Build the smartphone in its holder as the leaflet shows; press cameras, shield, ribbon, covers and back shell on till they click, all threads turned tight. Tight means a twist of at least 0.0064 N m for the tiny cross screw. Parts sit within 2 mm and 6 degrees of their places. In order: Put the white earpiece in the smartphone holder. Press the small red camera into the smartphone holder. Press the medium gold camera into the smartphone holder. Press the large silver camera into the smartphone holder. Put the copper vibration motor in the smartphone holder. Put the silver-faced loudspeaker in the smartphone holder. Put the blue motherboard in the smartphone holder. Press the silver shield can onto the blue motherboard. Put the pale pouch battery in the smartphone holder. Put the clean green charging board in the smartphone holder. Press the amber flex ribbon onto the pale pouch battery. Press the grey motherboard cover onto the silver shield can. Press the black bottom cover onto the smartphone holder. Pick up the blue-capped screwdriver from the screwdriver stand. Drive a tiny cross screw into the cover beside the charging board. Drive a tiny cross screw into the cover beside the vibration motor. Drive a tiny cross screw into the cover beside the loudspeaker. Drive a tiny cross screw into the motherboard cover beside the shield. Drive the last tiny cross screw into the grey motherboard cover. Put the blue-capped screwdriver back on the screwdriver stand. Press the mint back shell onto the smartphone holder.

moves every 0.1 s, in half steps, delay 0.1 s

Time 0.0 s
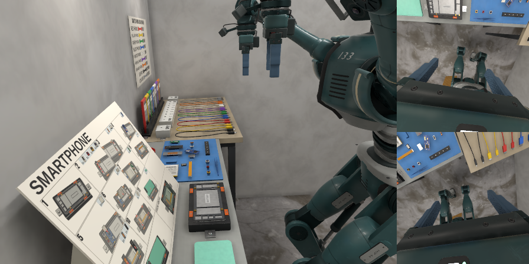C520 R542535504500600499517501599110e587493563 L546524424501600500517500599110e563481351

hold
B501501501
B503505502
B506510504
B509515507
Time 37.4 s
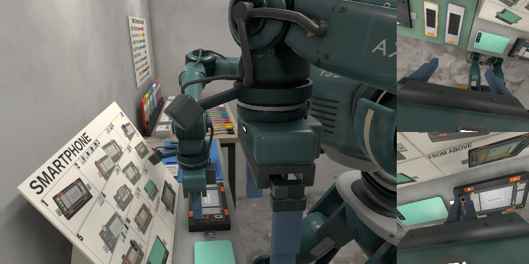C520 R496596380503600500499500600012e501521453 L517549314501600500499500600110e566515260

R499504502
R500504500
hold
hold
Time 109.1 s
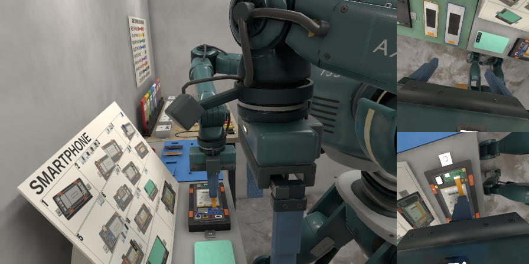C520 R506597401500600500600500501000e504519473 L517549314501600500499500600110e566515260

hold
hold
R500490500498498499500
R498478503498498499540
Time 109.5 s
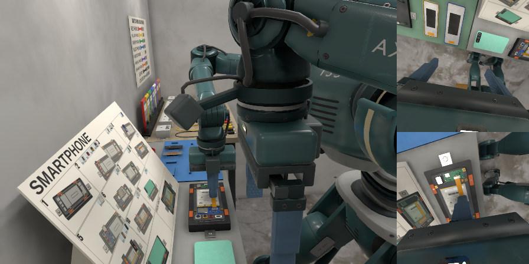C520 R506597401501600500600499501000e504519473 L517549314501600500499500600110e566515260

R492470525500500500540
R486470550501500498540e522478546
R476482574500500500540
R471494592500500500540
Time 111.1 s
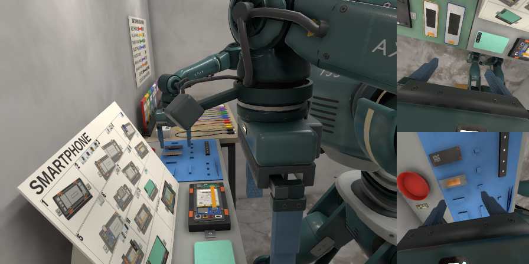C520 R476591469502600499600498502082e534521514 L517549314501600500499500600110e566515260

R481530531
R492524509499500502500
R500514500
R500504500
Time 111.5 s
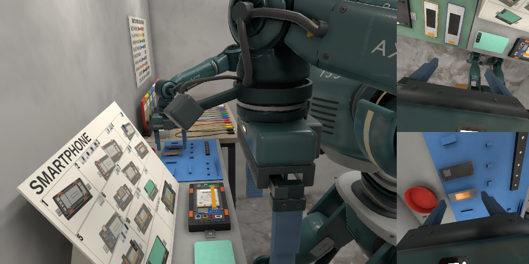C520 R472597477502600499600498502082e534522514 L517549314501600500499500600110e566515260

hold
hold
R500512500502500501500
R500522500
R500520500
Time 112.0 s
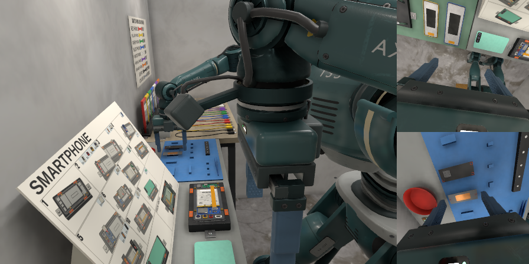C520 R472599477501600500600499502082e534523514 L517549314501600500499500600110e566515260

R500512500
R500506500
hold
hold
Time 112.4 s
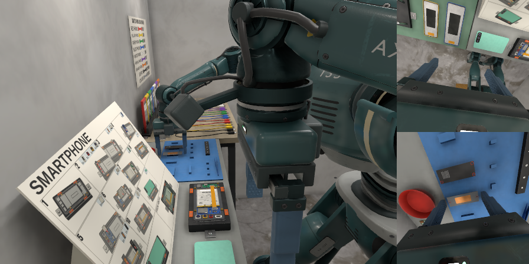C520 R472602477501600500600499502082e533524514 L517549314501600500499500600110e566515260

R500500500500500500491
hold
R500500500500500500491
R500500500500500500491
hold
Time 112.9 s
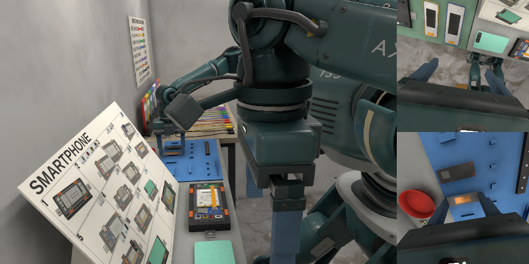C520 R472602477501600500600499502070e533524514 L517549314501600500499500600110e566515260

R500500500500500500491
hold
hold
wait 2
R500488500
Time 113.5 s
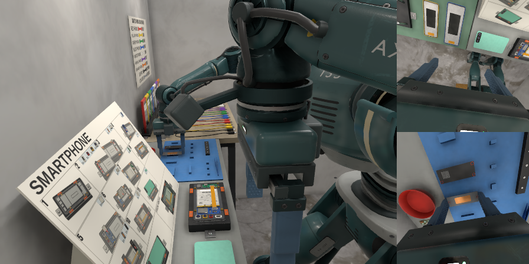C520 R472602477501600500600499502069e533524514 L517549314501600500499500600110e566515260

R501474498
R507456485
R514448469
R527462439
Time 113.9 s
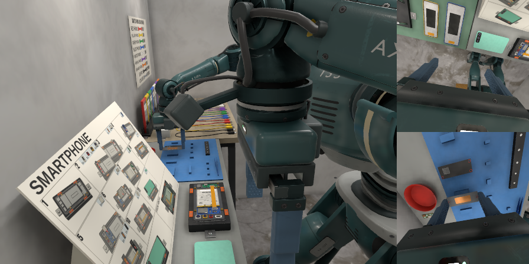C520 R472596476501600500600499502069e534522514 L517549314501600500499500600110e566515260

R539486416
R541498404500500500500
R542500402e467486473
R542502402
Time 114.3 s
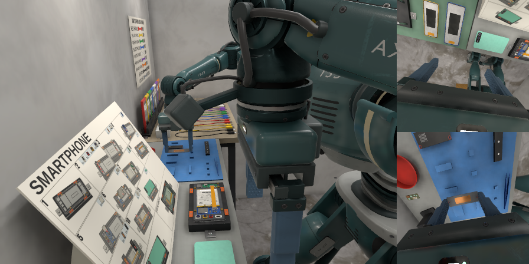C520 R480591459501600500600499502069e531520511 L517549314501600500499500600110e566515260

R541502404500500500500
R538502402
R535500399
R533500398e448488431
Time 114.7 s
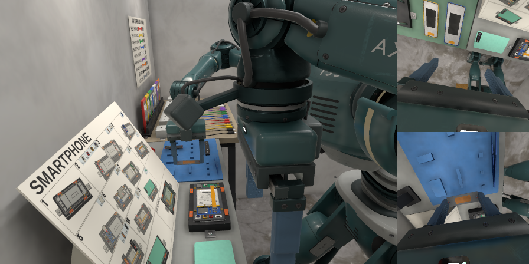C520 R490591434501600500600499502069e521517502 L517549314501600500499500600110e566515260

R530500399
R528498398
R526500399
R524500398
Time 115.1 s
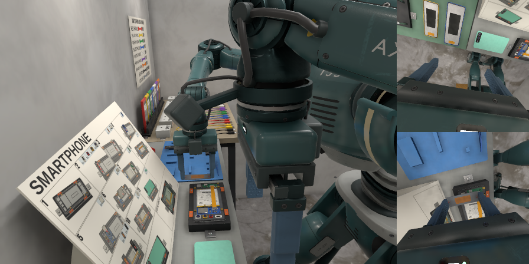C520 R496591411501600500600499502069e510516486 L517549314501600500499500600110e566515260

R521500398
R520506405e476500408
R517512421
R511518455
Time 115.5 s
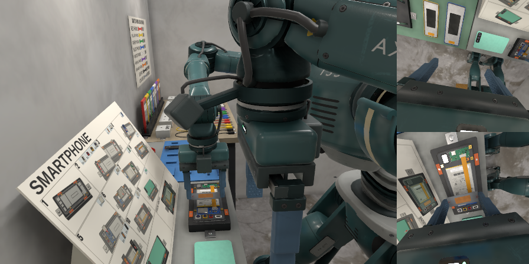C520 R501592390501600500600499502069e503516465 L517549314501600500499500600110e566514260

R504524486
R500516500
R499506502
hold
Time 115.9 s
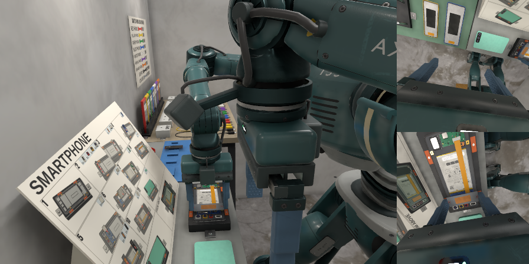C520 R502596386501600499600499502069e501519459 L517549314501600500499500600110e566514260

hold
R499502502
R499504502
R500504500
R500504500
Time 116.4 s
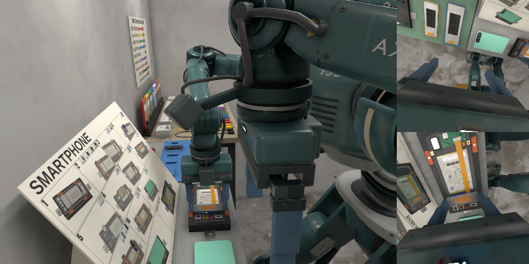C520 R502596386501600499600499502069e501519459 L517549314501600500499500600110e566514260

R500504500
R500504500
hold
hold
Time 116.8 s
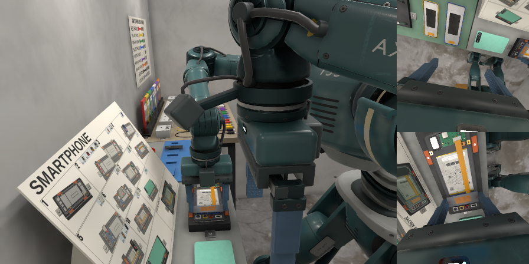C520 R502597386501600500600499502069e501519459 L517549314501600500499500600110e566514260

hold
R500502500
R502506501
R502508501
R502510501
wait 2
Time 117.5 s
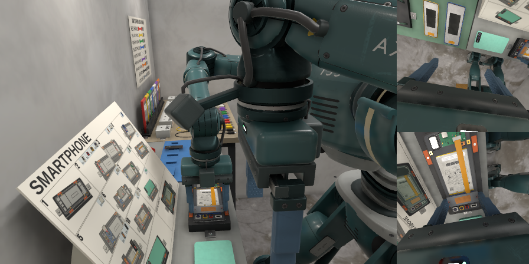C520 R502597386501600499600499502069e501520459 L517549314501600500499500600110e566514260

R502504501
R500500500
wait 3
R500500500500500500510
R500500500500500500505
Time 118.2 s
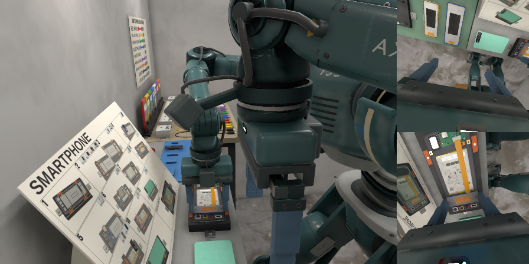C520 R502597386501600499600499502069e501520459 L517549314501600500499500600110e566515260

hold
hold
R500498500
R500488500
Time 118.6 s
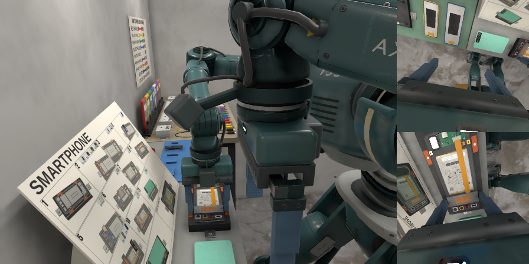C520 R502597386501600499600499502074e501520459 L517549314501600500499500600110e566514260

R500478504502500501508
R500472528
R499470556
R499482583
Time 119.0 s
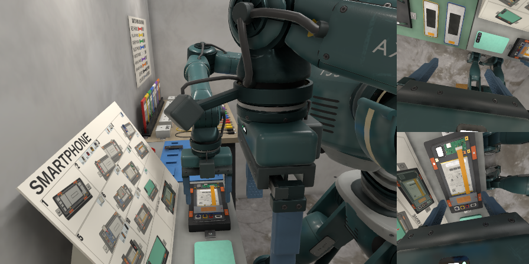C520 R502592390500600500600500502082e502517461 L517549314501600500499500600110e566514260

R496494600
R488500605
R479500604e545498599
R475500604500500500500e552496592
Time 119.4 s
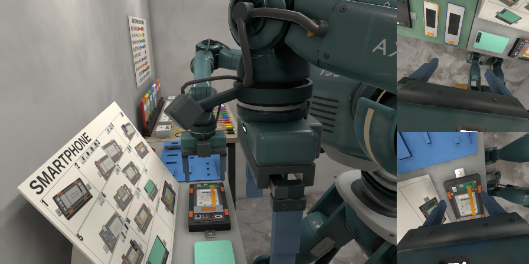C520 R500591412500600500600500502082e508516482 L517549314501600500499500600110e566515260

R471500604
R467500602
R464500599
R462500598
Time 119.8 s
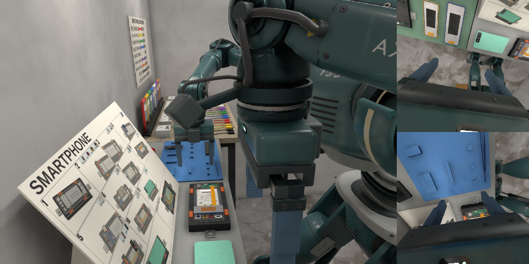C520 R493591435500600499600500502082e521516501 L517549314501600500499500600110e566515260

R462500598
R462500598e548504540
R462500598
R462498598500500500500
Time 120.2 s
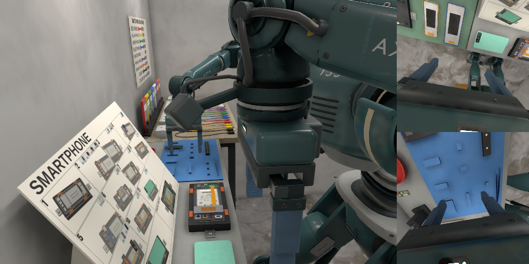C520 R485591458500600500600500502082e532519512 L517549314501600500499500600110e566515260

R462500598
R459500599
R460502597
R467512585
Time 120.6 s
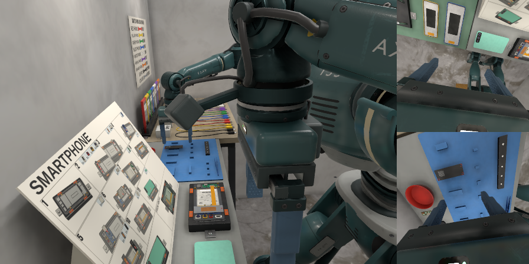C520 R476591480501600499600499502082e539521517 L517549314501600500499500600110e566515260

R474524566e502504501
R485530537
R494526510
R498516499
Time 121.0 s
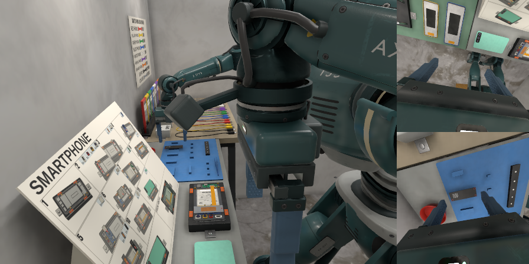C520 R471596492501600500600499502082e540522518 L517549314501600500499500600110e566515260

R499506497500500500500
R500500500
hold
R500502500
R500512500
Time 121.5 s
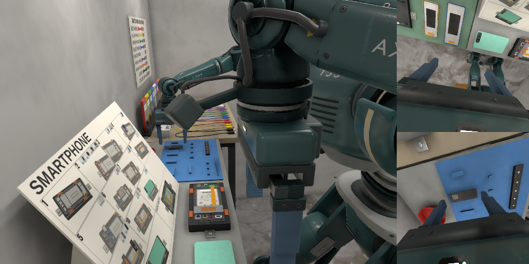C520 R471597492501600500600499502082e540523517 L517549314501600500499500600110e566515260

R502520501
R502520501
R500514500
R500506500
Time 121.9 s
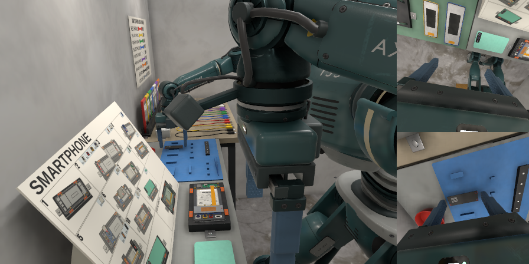C520 R472601492501600500600499502082e539524517 L517549314501600500499500600110e566515260

hold
R500500500500500500491
R500500500
R500500500500500500491
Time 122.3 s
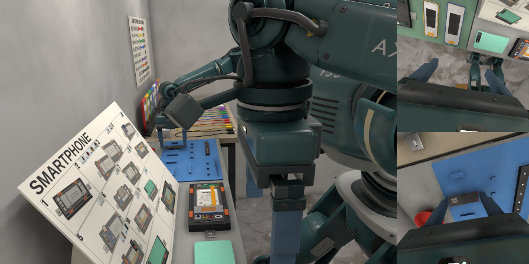C520 R472602492501600500600499502073e539524517 L517549314501600500499500600110e566515260

R500500500500500500491
hold
hold
R500500500500500500491
hold
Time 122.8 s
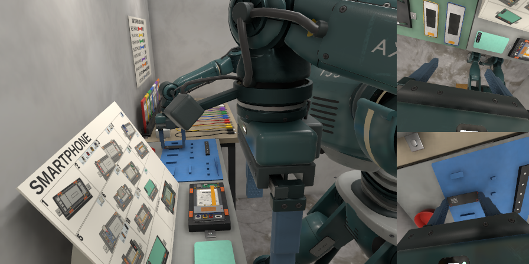C520 R472602492501600500600499502069e539524517 L517549314501600500499500600110e566515260

hold
R500488500
R501474498501500498500
R505456487
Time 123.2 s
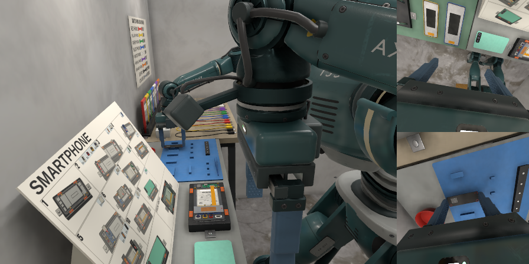C520 R472600492501600500600499502069e539524517 L517549314501600500499500600110e566515260

R512448468
R524464440
R534488413e491488495
R536498401e479484485
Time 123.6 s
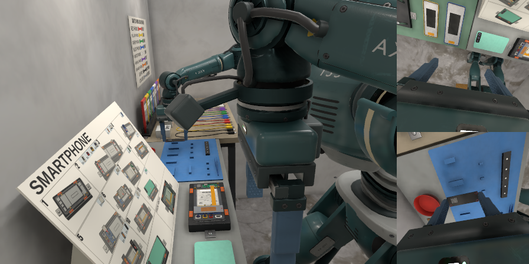C520 R476591482501600500600499502069e540522518 L517549314501600500499500600110e566515260

R539500400e475488483
R538500402
R538500402
R538502402
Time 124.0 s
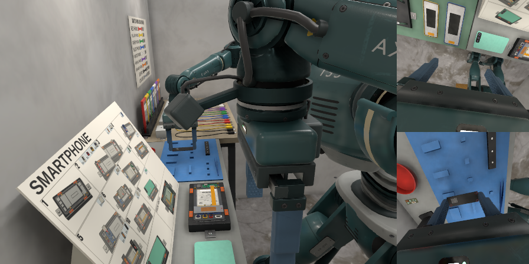C520 R484591460501600500600499502069e535519514 L517549314501600500499500600110e566515260

R538502402500500500500
R537500403e448486450
R538500402
R538500402
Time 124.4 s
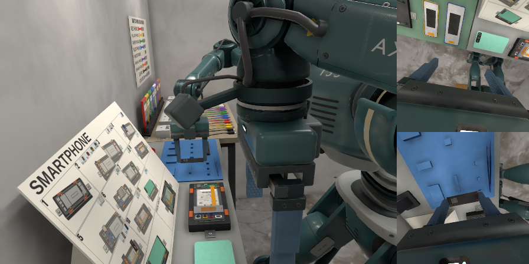C520 R492591438501600501600499502069e524517505 L517549314501600500499500600110e566515260

R538502402
R533506410
R528512426
R517518456e476504458
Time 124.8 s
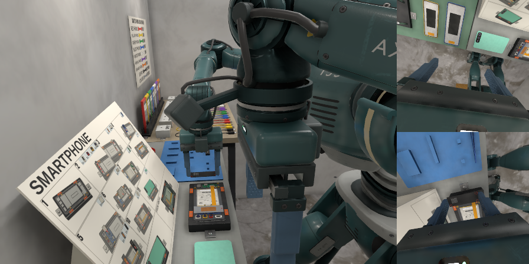C520 R500592417501600501600499502069e513516490 L517549314501600500499500600110e566515260

R504522486e491502483
R500516500e498506499
hold
hold
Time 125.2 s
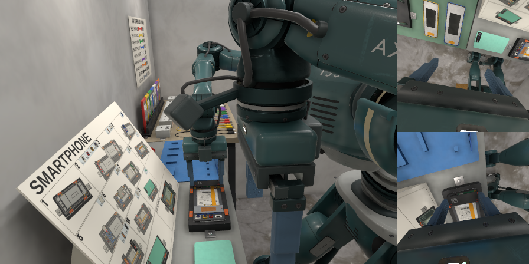C520 R502596413501600500600499502069e509517485 L517549314501600500499500600110e566515260

hold
R499502502
R497504501
R498504499
R500504500
